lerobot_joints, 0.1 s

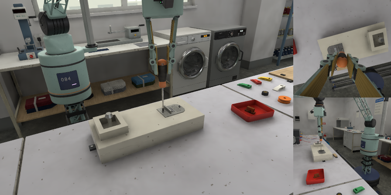R joints -19 43 79 0 58 42, 881 290 249, 0 0 -100, -40 -92 0, 31. Torso joints 146. Camera 1455 -29 461, -82 36 -45, 43 90 -5
{"j1.pos": -18.8, "j2.pos": 43.2, "j3.pos": 78.7, "j4.pos": 0.0, "j5.pos": 58.3, "j6.pos": 42.1, "grip.pos": 18, "t1.pos": 146.4}

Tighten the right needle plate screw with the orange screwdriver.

{"j1.pos": -18.8, "j2.pos": 43.2, "j3.pos": 78.8, "j4.pos": 0.1, "j5.pos": 58.2, "j6.pos": 62.6, "grip.pos": 0, "t1.pos": 146.3}
